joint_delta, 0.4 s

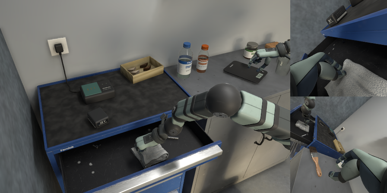R joints 108 45 110 130 67 8 -44, 437 -36 268, 22 22 -95, 67 67 32, 18, tips 13 18 104, 13 61 106, 5 37 63, -8 34 55. L joints 142 50 -6 103 38 24 23, 461 556 38, 24 2 -97, -30 -95 -10, 0, tips 13 -31 105, 14 -44 106, 5 -38 53, -8 -35 47. Torso joints 702. Camera -87 864 806, 68 -41 -61, -51 -86 0

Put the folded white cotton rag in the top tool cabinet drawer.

Rt500500500i500500500m500500499r500500500 L511500494498500493494500t502480492i504520491m500501500r500499499
